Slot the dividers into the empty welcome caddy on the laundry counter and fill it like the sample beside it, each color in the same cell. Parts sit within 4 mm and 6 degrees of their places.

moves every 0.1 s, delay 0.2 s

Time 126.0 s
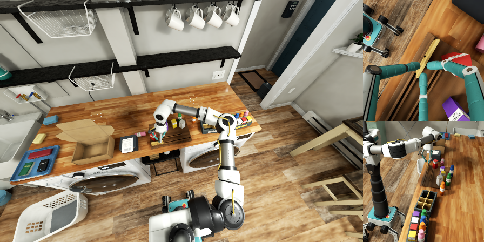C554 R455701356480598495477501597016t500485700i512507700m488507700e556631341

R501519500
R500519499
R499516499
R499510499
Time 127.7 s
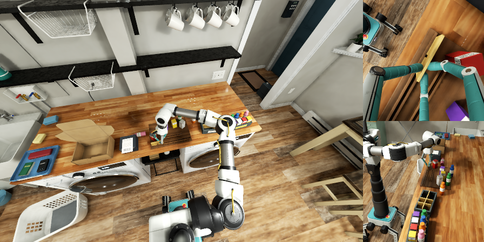C554 R455708357480598495477500597009t500494699i510508700m490508700e557635342

Rt500513495i498490497m503489497
Rt500512495i497487497m503487497
hold
hold
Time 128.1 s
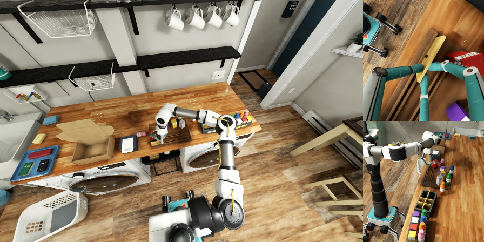C554 R455708357480598495477500597007t500494700i510507699m490507699e557635342

R499493498
R500486498501501500500
R504478499501505500500
R510474501501509499500
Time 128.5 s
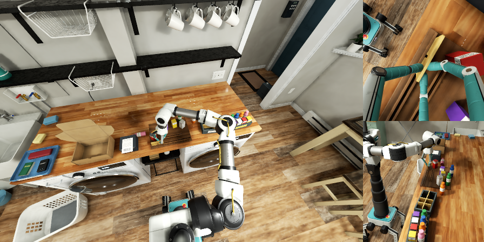C554 R455707357480598495478500597007t500494700i510506699m490506699e557635342

R524476506501515498500
R537480510501520498500e531485490
R548484513501524498500e541486487
R554487514501526498500e545486484
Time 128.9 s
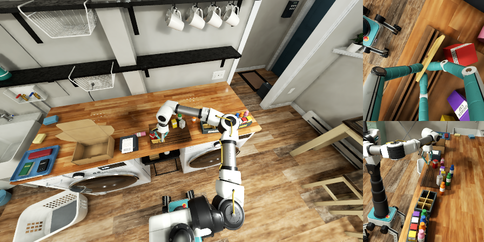C554 R463700359481598499493499600007t500494700i510506699m490506699e562631340

R557488515501527498500e546490483
R557489515501527498500e545493482
R557489515501527498500e545496481
R557490515502527498500e544495479
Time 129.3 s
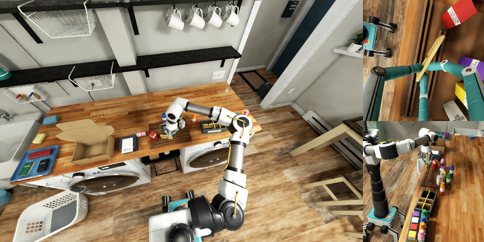C554 R478697364483598505517498598007t500494700i510506699m490506699e575627335

R557490516502527499500
R557490516502526499500
R558489516502526500500
R558490516503526500500
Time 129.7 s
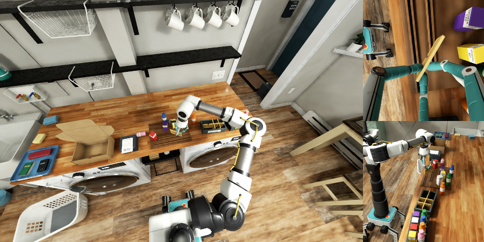C554 R498694370486598512547496588007t500494700i510506699m490506699e588625329

R558490515503527501500
R558490515503527501500e538502472
R557490515503527502500
R557490515504527502500
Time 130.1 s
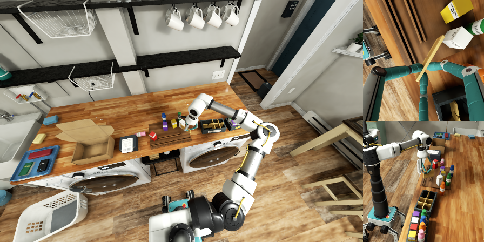C554 R513691375489598517567495574007t500494700i510506699m490506699e599626321

R556492515504526502500
R555492515504526503500
R554495515504526503500
R552496514504526504500
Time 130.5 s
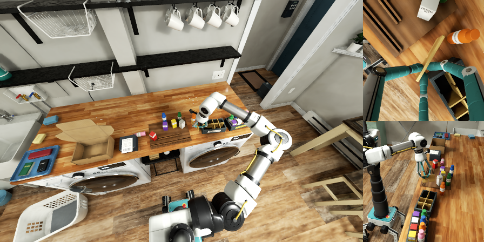C554 R533689381492597524587495550007t500494700i510506699m490506699e609628313

R548499513504525504500e525511475
R543501511504524504500e521510478
R534505508504521504500e517508481
R525508506504518503500e514510485
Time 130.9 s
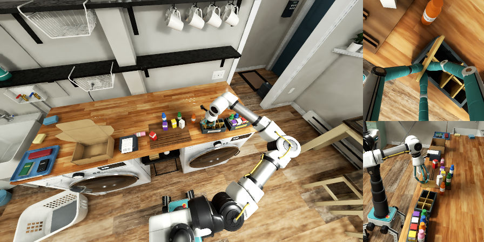C554 R546688385494595529596497528007t500494700i510506699m490506699e616631306

R515508504503513502500
R508508501502509501500
hold
hold
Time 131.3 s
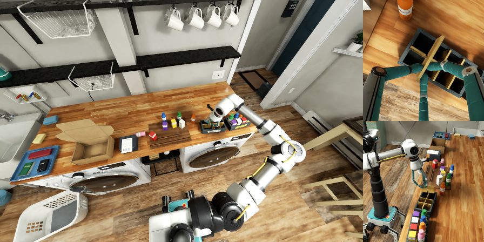C554 R553691388496594533599500512007t500494700i510506699m490506699e619633303

hold
hold
R499501500501498504500
R499504502501496507500
R500507502
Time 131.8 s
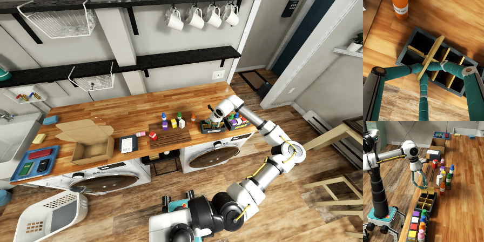C554 R553692388496594533599500510007t500494700i510506699m490506699e619633302

R500508500
R499508499
R498508498
R499507497500500501500
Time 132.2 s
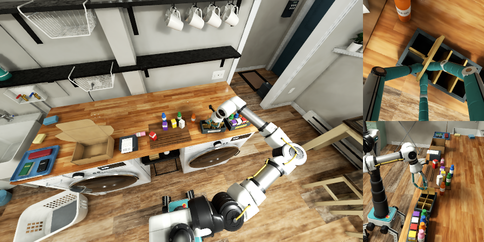C554 R553694388490594534599506513007t500494700i510506699m490506699e621636300

R499506497
R499505497
R499504498498500500500
R498505501495500499500
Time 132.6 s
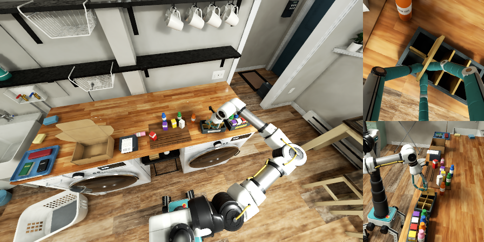C554 R553697388489594534599507513007t500493700i510506699m490506699e621637300

R498505504491500499500
R498505504492500499500
hold
R499500500
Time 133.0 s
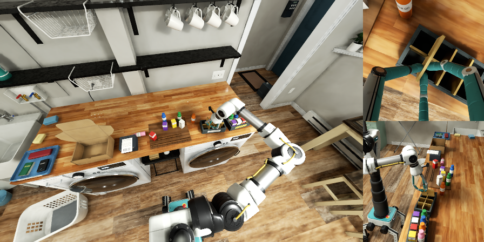C554 R553699389490595529599507513007t500493700i510506699m490506699e619637303

hold
hold
hold
R499502501496500499500
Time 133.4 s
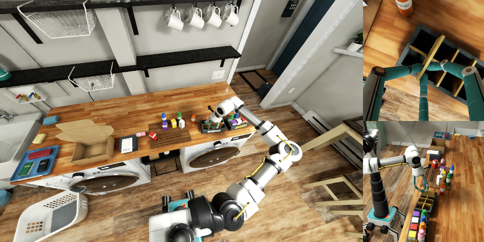C554 R553699389490596525599507513007t500493700i510506699m490506699e618636304

R499506503493499498500
R499513503
R498518502
R499519499
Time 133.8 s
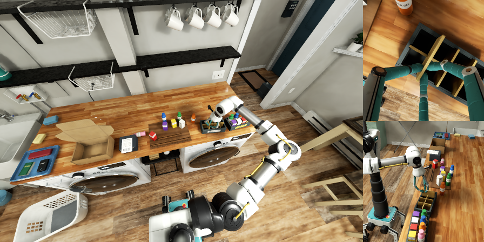C554 R553701390491597522599506513007t500493700i510506699m490506699e616636307

R499517498
R499511498
hold
hold
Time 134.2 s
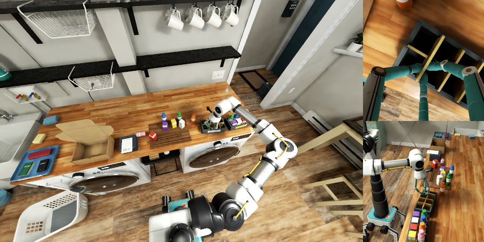C554 R553707390491598519599506513007t500493700i510506699m490506699e616638307

hold
hold
R500499499t500501499i500499500m500499500
Rt500499500i500500501m500500501
